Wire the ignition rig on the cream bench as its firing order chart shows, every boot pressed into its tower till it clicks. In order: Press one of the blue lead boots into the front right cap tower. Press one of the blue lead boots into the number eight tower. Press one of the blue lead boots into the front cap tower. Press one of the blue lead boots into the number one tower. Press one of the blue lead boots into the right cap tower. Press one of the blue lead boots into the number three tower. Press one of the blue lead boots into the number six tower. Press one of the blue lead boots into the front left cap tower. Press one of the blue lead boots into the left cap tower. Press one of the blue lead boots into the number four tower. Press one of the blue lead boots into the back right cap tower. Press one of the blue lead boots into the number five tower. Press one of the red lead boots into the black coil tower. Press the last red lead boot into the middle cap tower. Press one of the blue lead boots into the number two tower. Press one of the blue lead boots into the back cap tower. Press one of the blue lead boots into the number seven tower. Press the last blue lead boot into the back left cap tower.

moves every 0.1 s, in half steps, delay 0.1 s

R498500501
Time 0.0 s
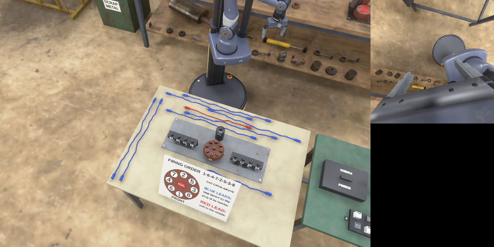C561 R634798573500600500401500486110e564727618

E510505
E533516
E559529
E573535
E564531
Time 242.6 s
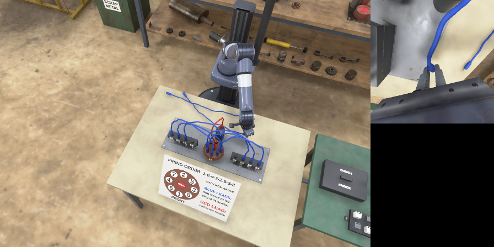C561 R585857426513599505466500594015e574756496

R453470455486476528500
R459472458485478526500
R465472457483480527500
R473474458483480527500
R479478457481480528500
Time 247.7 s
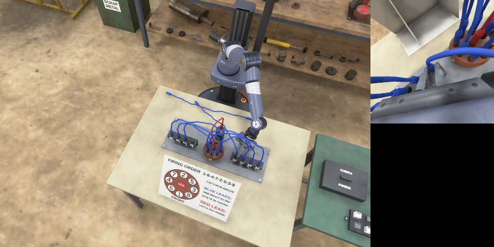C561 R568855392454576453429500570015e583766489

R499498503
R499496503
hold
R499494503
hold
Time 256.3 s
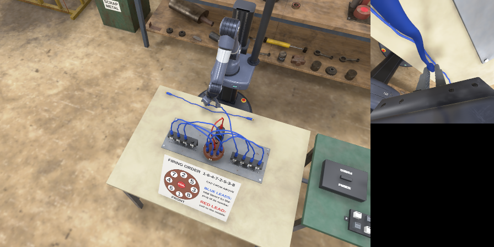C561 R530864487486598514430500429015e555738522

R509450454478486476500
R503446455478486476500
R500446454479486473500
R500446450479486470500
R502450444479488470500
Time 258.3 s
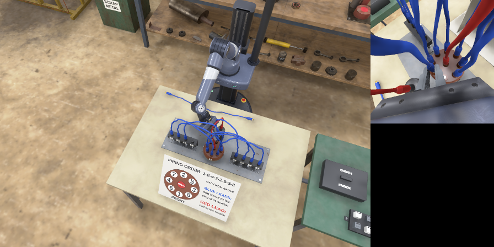C561 R541849416547575454429500429015e543754504

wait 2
R499506503
R500514504
R502516504
R501512502
R501512502
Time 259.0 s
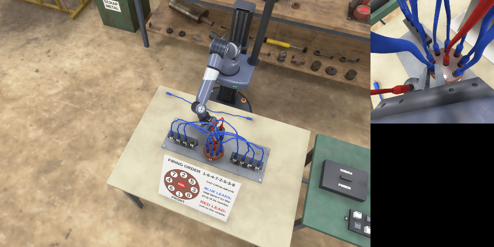C561 R541851416547575454429500429015e542755503

R499510503
hold
hold
hold
R501514502
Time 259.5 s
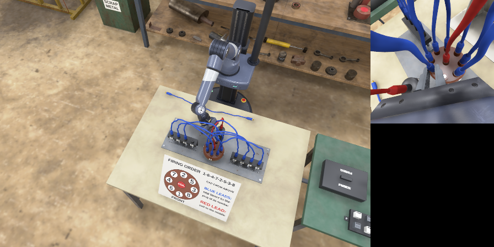C561 R541853416547575453429500429015e542756503

R501524502
R501526502
R501528502
R501526502
hold
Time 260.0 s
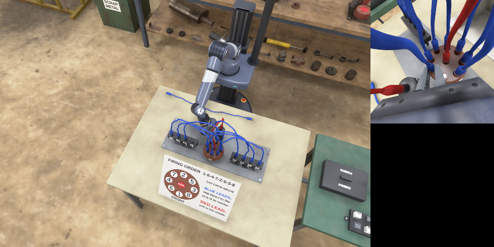C561 R541856416547574452430500429015e541758502

R501514502
R501504502
R501500502
R501496502
hold
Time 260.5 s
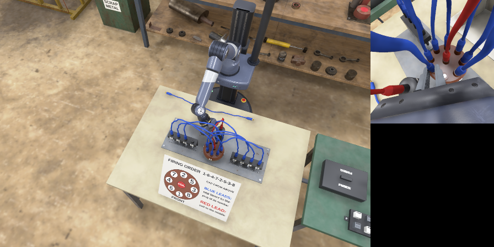C561 R541856416547575453429500429015e541757502

hold
R499498503500500500512
R497496504
R492490511
R483480518
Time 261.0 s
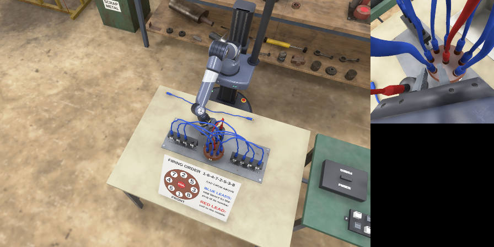C561 R541855416547575454429500429027e541757502

R472464529
R464450535500500500507
R457446551505498504500
R449454566511494512500
R448480576518492520500
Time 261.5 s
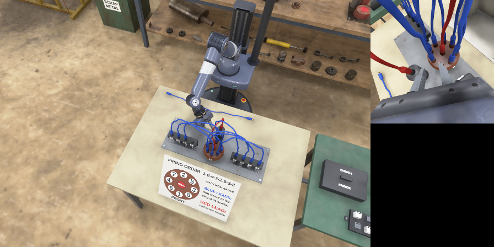C561 R532845426545578456430500428034e540751510

R451510577522490524500
R451526581524490528500
R449528582524490528500
R447526588524490528500
R446526589523490531500
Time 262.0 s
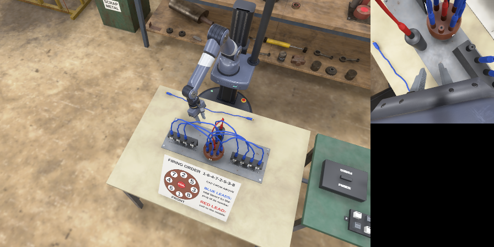C561 R518848448528593477437500423034e540745518

R447524590523490531500
R444526594523490531500
R443524592522490531500
R443524592522490531500
R443524592521488534500
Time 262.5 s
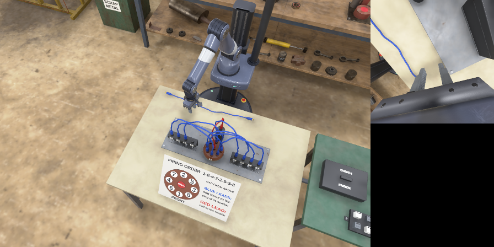C561 R503855472503600498443500418034e541741524

R445524591521488534500
R445524591520490532500
R446522589520490532500
R449516582518490533500
R452510579519490535500
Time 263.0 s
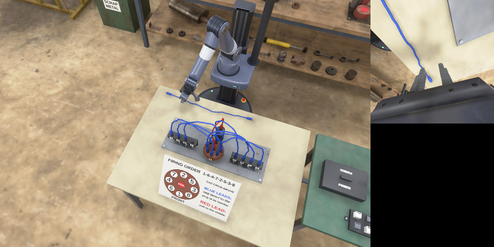C561 R489861496473595515452500412034e540740527

R456504569516492534500
R460502565516492534500
R463500561516492534500
R466500555516492534500
R468516549514492534500
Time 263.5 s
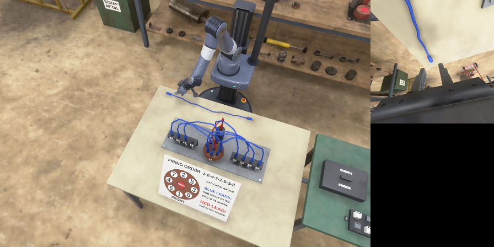C561 R477862514444579526458500409034e538741528

R471534543513494532500
R483544527509496520500
R493544513
R498528505
R501510502501500502500
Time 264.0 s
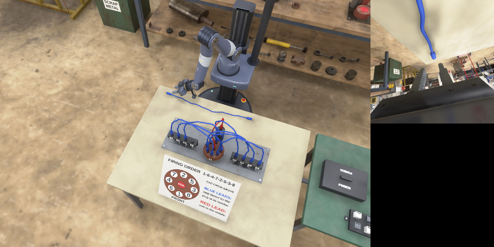C561 R472871522430565529462500408034e528750520

hold
hold
R472514506500502500500
R445530512500506500500
R443540513
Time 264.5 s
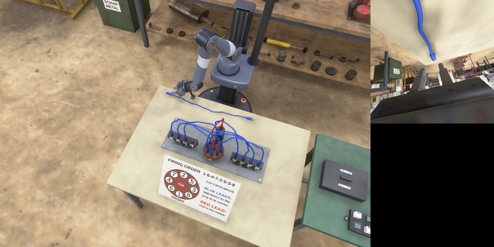C561 R468873523430564530461500408034e525753518

R457540509500504500500
R474534507
R487528505
R496518502
R500510500
